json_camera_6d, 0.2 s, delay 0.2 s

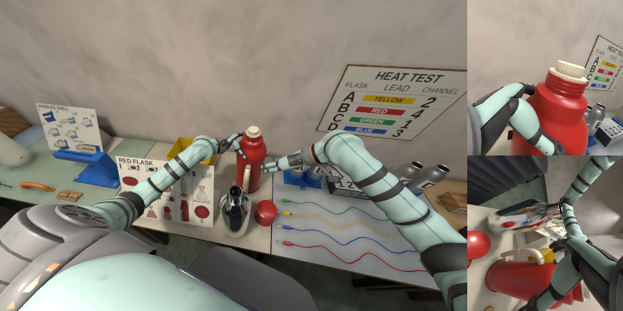R 160 45 546, -6 23 97, -99 12 -9, 81, tips 13 -23 96, 18 102 96, 3 102 97. L 66 -38 650, 88 40 26, -18 78 -60, 81, tips 13 28 92, 18 -95 101, 4 -100 100. Base. Head 23 46. Camera 745, -1 -67 -75
{"right": {"position": [0.160, 0.045, 0.546], "rotation": [0.137, 0.965, -0.225, -0.989, 0.120, -0.088], "gripper": 0.081, "thumb": [0.013, -0.023, 0.096], "index": [0.018, 0.102, 0.096], "middle": [0.003, 0.102, 0.097]}, "left": {"position": [0.066, -0.038, 0.650], "rotation": [0.442, -0.476, -0.760, -0.181, 0.782, -0.596], "gripper": 0.081, "thumb": [0.013, 0.028, 0.092], "index": [0.018, -0.095, 0.101], "middle": [0.004, -0.100, 0.100]}, "base": [0.000, 0.000, 0.000], "head": [0.397, 0.811]}

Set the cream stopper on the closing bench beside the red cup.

{"right": {"position": [0.128, -0.042, 0.525], "rotation": [-0.025, 0.973, -0.229, -0.999, -0.019, 0.029], "gripper": 0.081, "thumb": [0.012, -0.023, 0.095], "index": [0.018, 0.102, 0.096], "middle": [0.003, 0.102, 0.097]}, "left": {"position": [0.067, -0.037, 0.650], "rotation": [0.442, -0.478, -0.759, -0.182, 0.781, -0.598], "gripper": 0.081, "thumb": [0.013, 0.027, 0.092], "index": [0.017, -0.091, 0.102], "middle": [0.004, -0.096, 0.101]}, "base": [0.000, 0.000, 0.000], "head": [0.397, 0.811]}
